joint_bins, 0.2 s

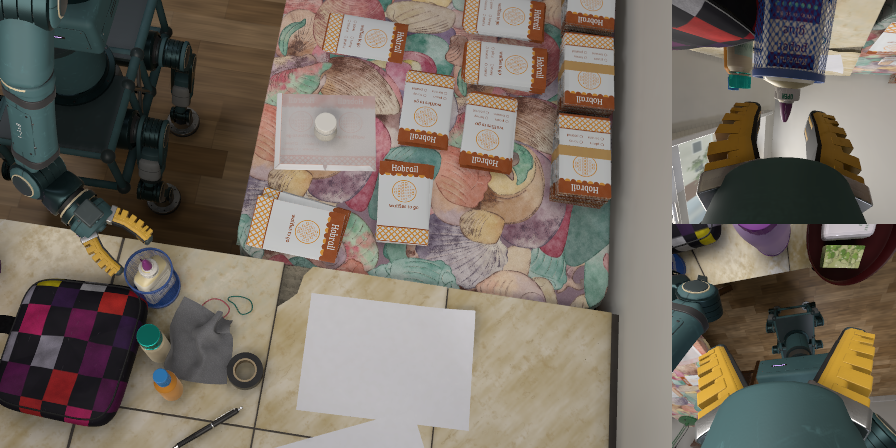R joints -38 26 -5 100 -16 65 41, 464 28 1121, 0 0 -100, 0 -100 0, 87. L joints -3 51 -13 112 -120 71 -23, 587 360 909, 46 82 -32, -86 51 6, 49. Torso joints 97. Camera 989 721 2176, -37 -3 -93, -15 99 3

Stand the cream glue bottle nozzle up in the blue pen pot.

128 128 128 128 128 128 128 254 117 114 131 140 140 134 120 139 128
